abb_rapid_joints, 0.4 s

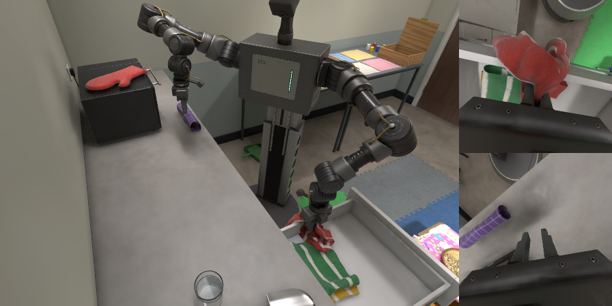R joints 134 52 -124 142 -72 18 50, 357 -331 1111, 0 0 -100, 82 57 0, 24. L joints 87 43 -126 99 -53 -8 -160, 474 353 831, 0 0 -100, -83 56 0, 6. Torso joints 807. Camera 1209 396 1739, -68 -39 -63, -50 87 0
T_ROB_R: MoveAbsJ [133.6,52.5,-123.5,142.2,-71.7,17.6,50.1], vmax, fine, tool0;
T_ROB_R: g_MoveTo 23.9;
T_ROB_L: MoveAbsJ [87.2,42.8,-126.1,98.7,-52.7,-7.5,-160.1], vmax, fine, tool0;
T_ROB_L: g_MoveTo 5.7;
Set_torso [807.4];

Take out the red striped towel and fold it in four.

T_ROB_L: MoveAbsJ [88.1,43.3,-126.0,99.7,-53.5,-7.4,-159.7], vmax, fine, tool0;
T_ROB_L: g_MoveTo 6.7;
